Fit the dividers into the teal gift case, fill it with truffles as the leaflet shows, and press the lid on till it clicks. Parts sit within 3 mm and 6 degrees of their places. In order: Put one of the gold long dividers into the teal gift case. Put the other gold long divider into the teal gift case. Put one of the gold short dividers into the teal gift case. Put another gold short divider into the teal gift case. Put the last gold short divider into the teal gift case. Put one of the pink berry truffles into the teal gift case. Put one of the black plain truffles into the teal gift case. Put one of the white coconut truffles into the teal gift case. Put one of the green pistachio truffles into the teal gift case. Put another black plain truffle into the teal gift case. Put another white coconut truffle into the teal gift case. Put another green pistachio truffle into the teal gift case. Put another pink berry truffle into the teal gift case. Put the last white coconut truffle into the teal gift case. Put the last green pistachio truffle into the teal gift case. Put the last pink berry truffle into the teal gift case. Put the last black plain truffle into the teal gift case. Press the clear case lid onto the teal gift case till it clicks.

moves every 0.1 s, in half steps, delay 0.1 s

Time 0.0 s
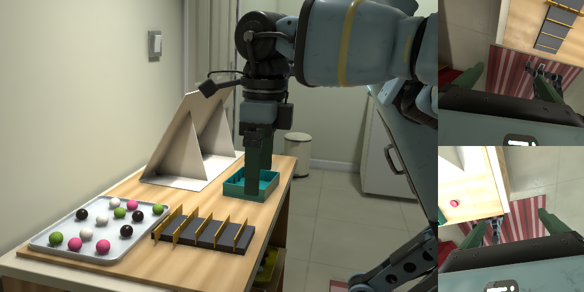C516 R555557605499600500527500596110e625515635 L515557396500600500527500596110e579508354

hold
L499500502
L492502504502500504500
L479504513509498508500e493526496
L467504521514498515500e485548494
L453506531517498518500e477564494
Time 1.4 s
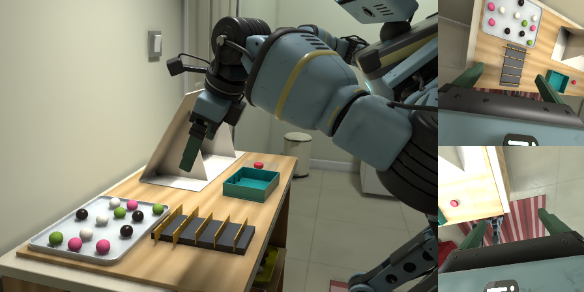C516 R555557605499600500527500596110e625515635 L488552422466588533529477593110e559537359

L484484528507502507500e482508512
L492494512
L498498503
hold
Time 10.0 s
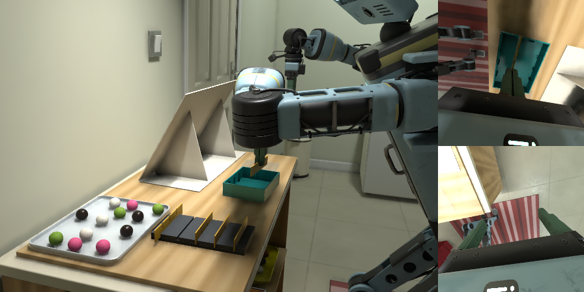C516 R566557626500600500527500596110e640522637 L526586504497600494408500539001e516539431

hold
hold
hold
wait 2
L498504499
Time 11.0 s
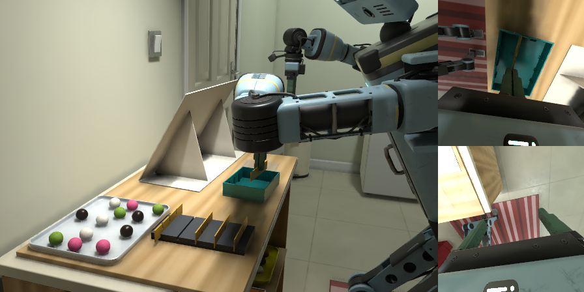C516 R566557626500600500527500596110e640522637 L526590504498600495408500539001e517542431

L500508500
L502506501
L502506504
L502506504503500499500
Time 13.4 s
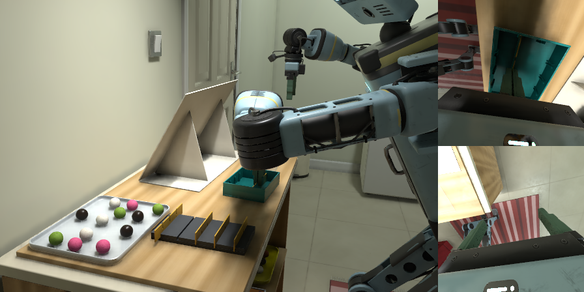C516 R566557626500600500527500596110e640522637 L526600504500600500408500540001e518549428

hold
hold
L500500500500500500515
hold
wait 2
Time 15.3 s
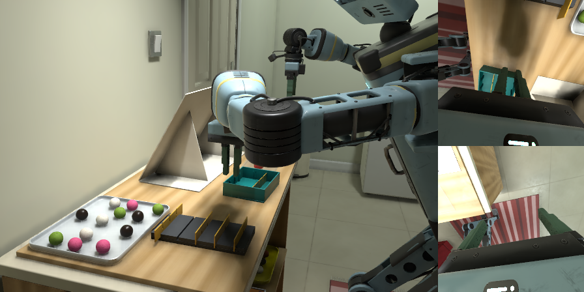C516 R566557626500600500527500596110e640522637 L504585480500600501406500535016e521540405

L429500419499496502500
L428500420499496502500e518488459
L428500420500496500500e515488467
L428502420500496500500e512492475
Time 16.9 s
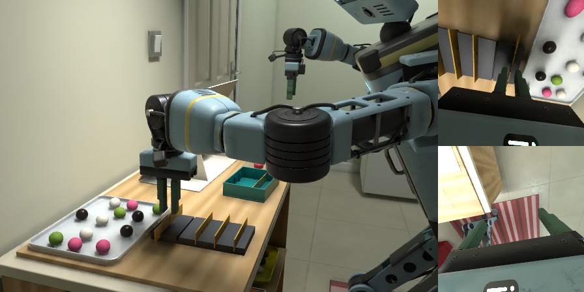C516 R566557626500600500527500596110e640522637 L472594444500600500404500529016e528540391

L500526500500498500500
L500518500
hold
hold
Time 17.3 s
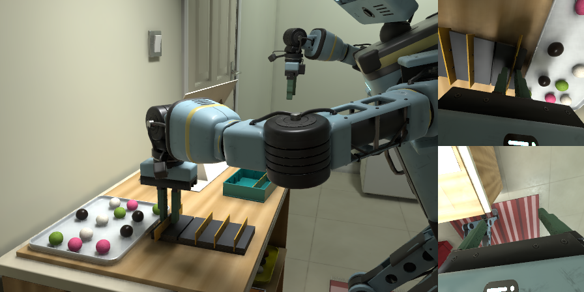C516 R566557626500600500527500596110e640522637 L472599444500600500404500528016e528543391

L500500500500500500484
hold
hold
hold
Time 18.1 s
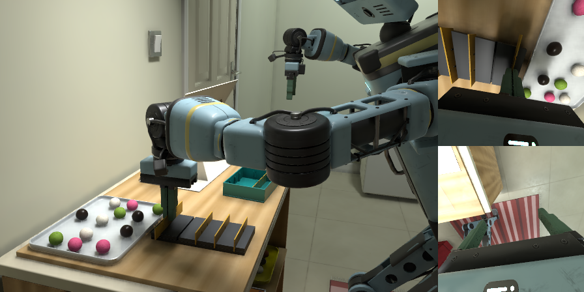C516 R566557626500600500527500596110e640522637 L472597444500600500404500528001e528542391

L510430514
L524442536497502501500
L542466560497504501500
L552484576
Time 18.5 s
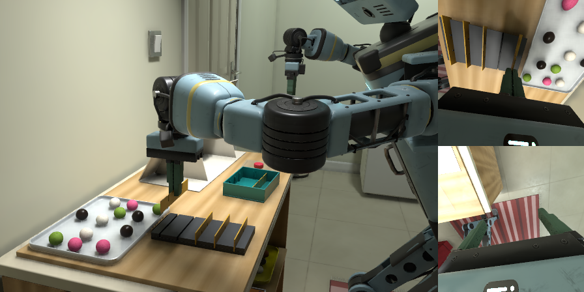C516 R566557626500600500527500596110e640522637 L477584450500600499405500530001e527537392

L559494584500504500500
L562502587498506499500e481502543
L562500587497504501500e479498549
L562500587499504502500e480500551
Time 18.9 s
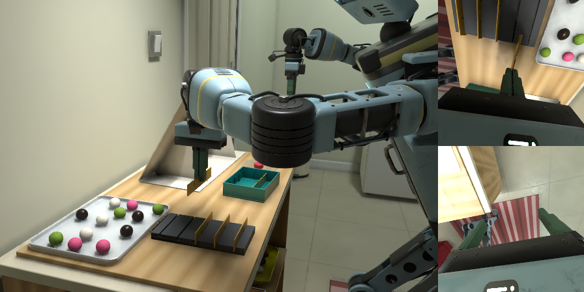C516 R566557626500600500527500596110e640522637 L489583468499600498406500533001e523538399

L561500585500504500500
L561500585498504499500
L560500586498504499500
L562500587500506500500
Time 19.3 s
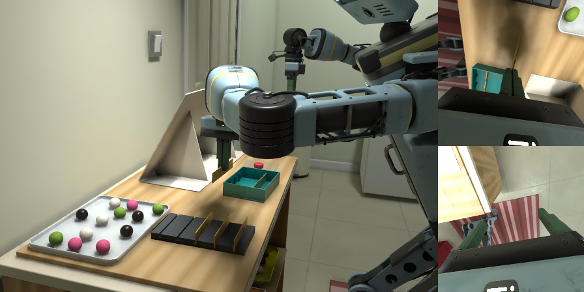C516 R566557626500600500527500596110e640522637 L503583487499600496407500536001e519538412

L561502585499504502500e490500580
L554510573499504502500e494500573
L540518558500504500500
L525530534
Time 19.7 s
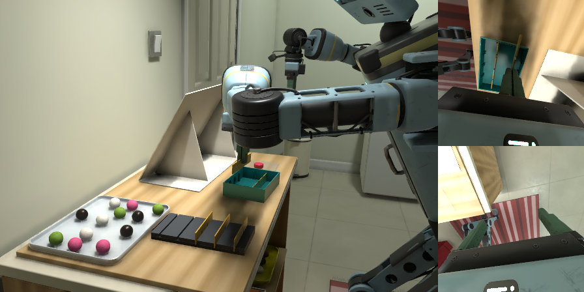C516 R566557626500600500527500596110e640522637 L515584504497600495408499539001e516539429

L512532515
L502520504500500500500
hold
hold
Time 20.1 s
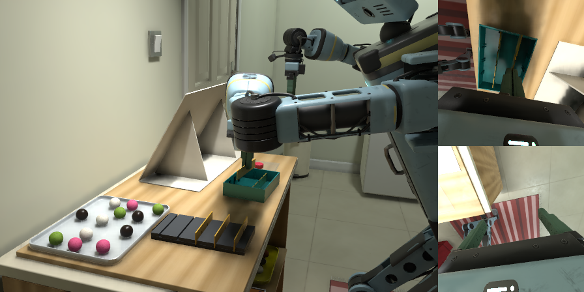C516 R566557626500600500527500596110e640522637 L517590507498600495408500540001e517542434

L500500500
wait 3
L500502500497500501500
L502502501494498501500
L502502501494498501500
L502504501
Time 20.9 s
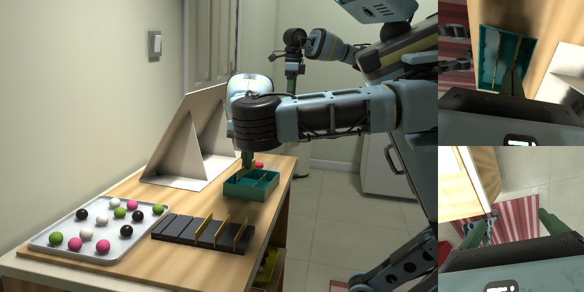C516 R566557626500600500527500596110e640522637 L517590507497600493408500539001e517542435

L501508498
L501510498
L500512500
L499512502
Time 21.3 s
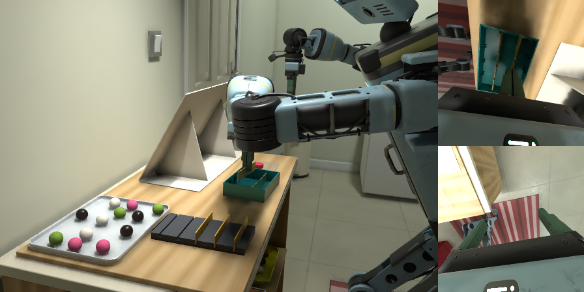C516 R566557626500600500527500596110e640522637 L518591507497600492408501539001e517543435

L501508503
L504504505
L502504504504500498500
L502508501507500497500
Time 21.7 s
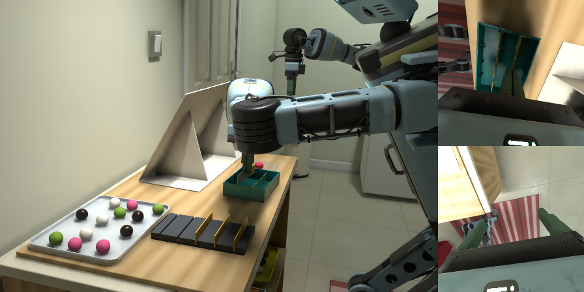C516 R566557626500600500527500596110e640522637 L518593508497600492408501539001e517544436

L500508500509500497500
L500508500508500496500
L498510499507500497500
L499510497504500498500
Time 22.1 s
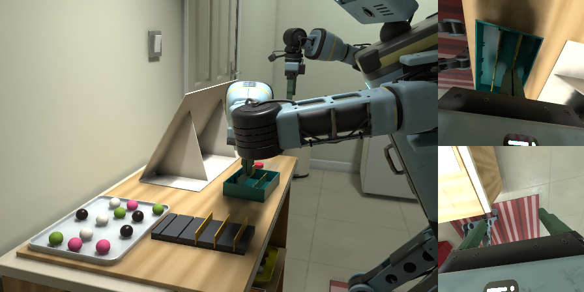C516 R566557626500600500527500596110e640522637 L518595508500600498408501539001e518546433

L501510498
L500510500
L500512500
L500512500
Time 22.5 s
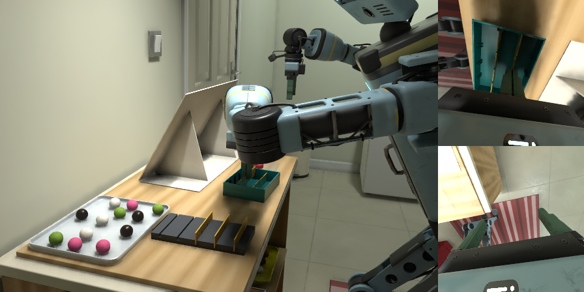C516 R566557626500600500527500596110e640522637 L518597508501600499408501539001e518547432

L501512498
L500510500
L500510500
L500512500
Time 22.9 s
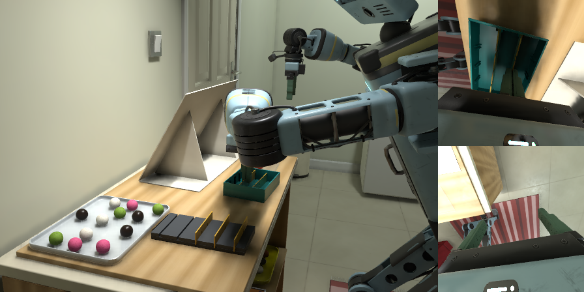C516 R566557626500600500527500596110e640522637 L518600508501600499408501539001e518549432

L500512500
L500500500
hold
hold
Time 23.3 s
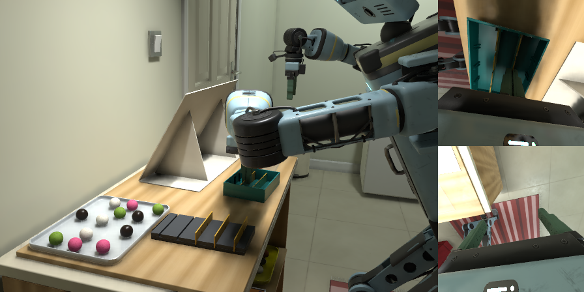C516 R566557626500600500527500596110e640522637 L518600508501600499408501539001e518549432

hold
hold
hold
L500488500
L500476500
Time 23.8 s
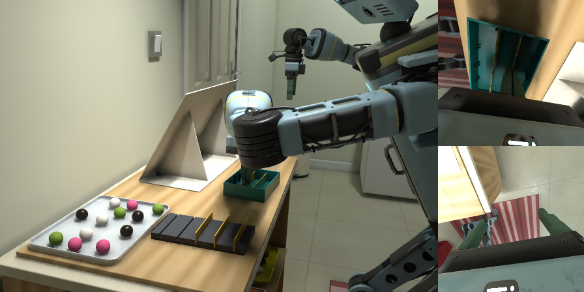C516 R566557626500600500527500596110e640522637 L518600508501600499408501539001e518549432

L500466500499500502500
L498464499493500503500
L498466499489500505500
L498472499487500505500
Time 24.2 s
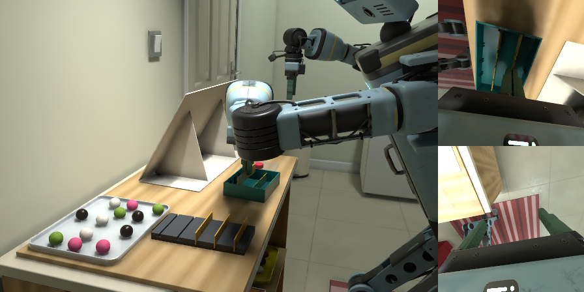C516 R566557626500600500527500596110e640522637 L518593508499600496408501539001e518546433

L499484497
hold
hold
hold
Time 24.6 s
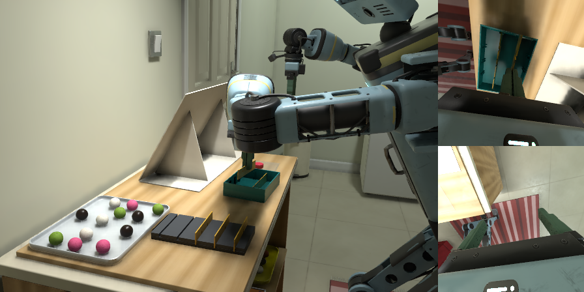C516 R566557626500600500527500596110e640522637 L518590507497600491408501539001e517543436

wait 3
L501502498
L501506498
L500510500
L502512501
L502512501
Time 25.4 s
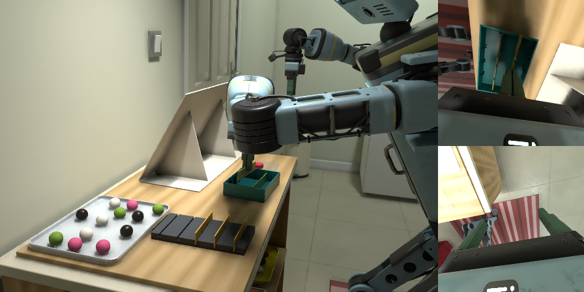C516 R566557626500600500527500596110e640522637 L518591507497600491408501539001e517544435

L502510501
L501506503
L502506504503500499500
L501506503506500499500
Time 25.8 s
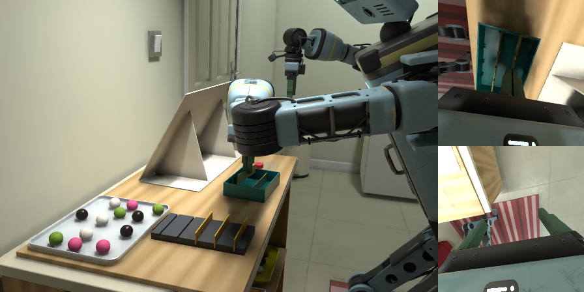C516 R566557626500600500527500596110e640522637 L518593507497600492408501539001e517545436

L500508500507500497500
L500508500508500496500
L501508498508500496500
L501508498507500497500
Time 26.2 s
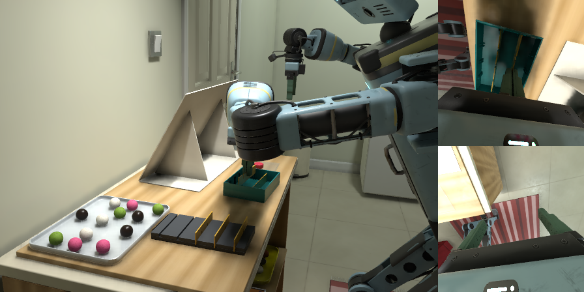C516 R566557626500600500527500596110e640522637 L518595508499600496408501539001e518547433

L501510498
L499512497
L500512500
L500510500
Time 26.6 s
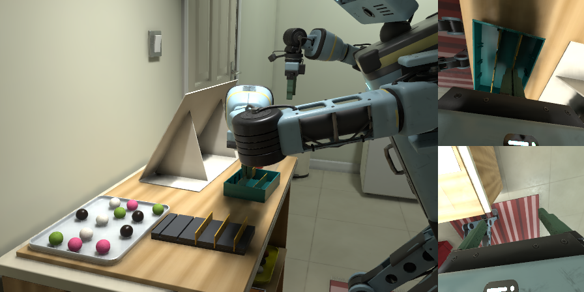C516 R566557626500600500527500596110e640522637 L518597507500600499408500539001e518548431

L500510500
L500512500e499498497
L500512500
L498510499
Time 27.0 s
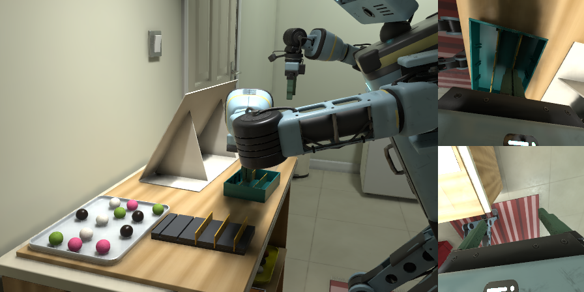C516 R566557626500600500527500596110e640522637 L518599508500600499408500539001e518549431

L500512500
L500500500
hold
hold
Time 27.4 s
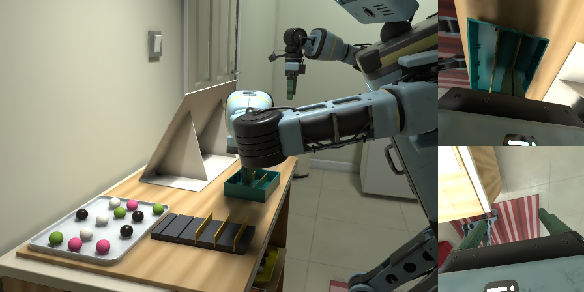C516 R566557626500600500527500596110e640522637 L518600507500600499408500539001e518549431

hold
hold
hold
L500488500
L500476500
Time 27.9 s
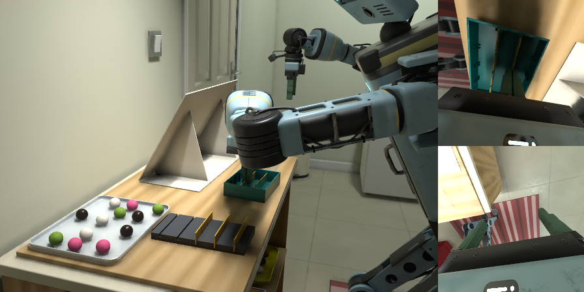C516 R566557626500600500527500596110e640522637 L518600507500600499408501539001e518549431

L500466500497500501500
L498464499493500503500
L498466499489500505500
L499472497488500504500
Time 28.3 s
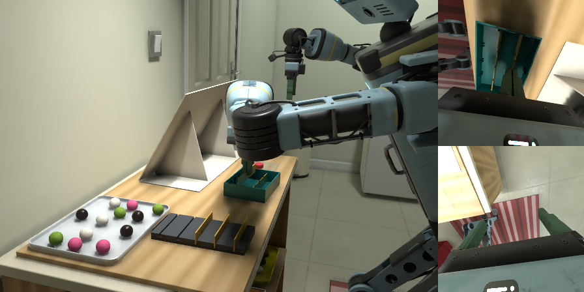C516 R566557626500600500527500596110e640522637 L518593507499600496408500539001e518546432

L501484498492500502500
L500494500
L500500500499500502500
L500500500
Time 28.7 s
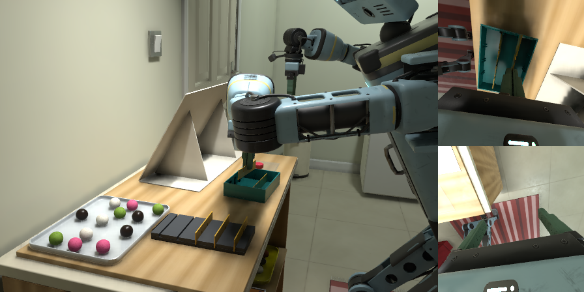C516 R566557626500600500527500596110e640522637 L518590507497600491408501539001e517543436

hold
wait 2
L500502500
L499504497
L499508497
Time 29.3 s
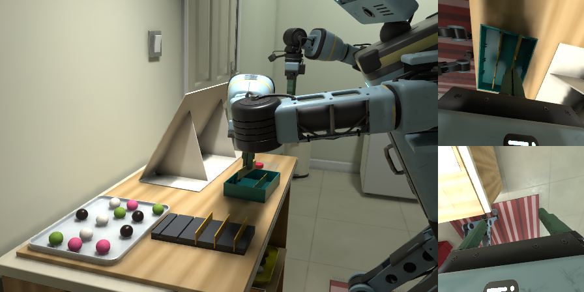C516 R566557626500600500527500596110e640522637 L518590507497600491408501539001e517543436

L500510500
L502510501
L502512501
L502510501
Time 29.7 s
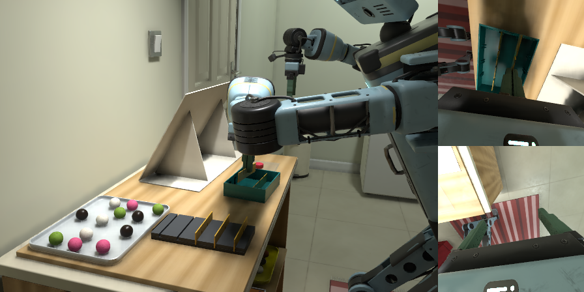C516 R566557626500600500527500596110e640522637 L518592507497600491408501539001e517544435

L501506503501500498500
L502506504504500498500
L501506503507500497500
L500508500507500497500
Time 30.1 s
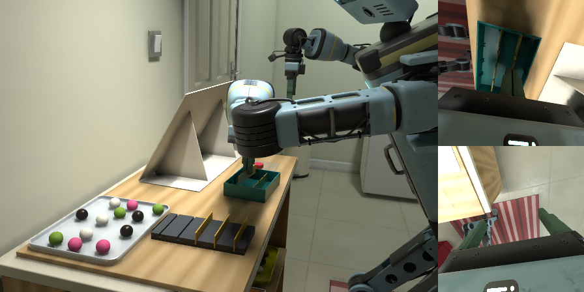C516 R566557626500600500527500596110e640522637 L518594507498600493408501539001e517545435

L500508500507500497500
L500508500507500497500
L500510500507500497500
L501510498
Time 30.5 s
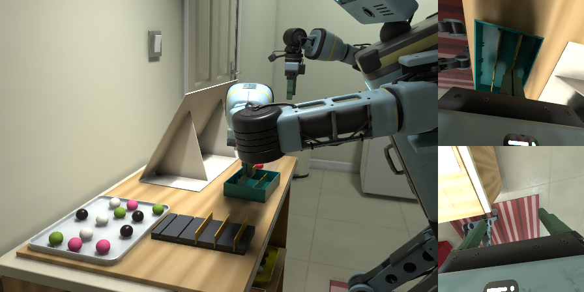C516 R566557626500600500527500596110e640522637 L518596507500600498408501539001e518547432

L499510497
L499510497
L500510500
L500512500e499498497
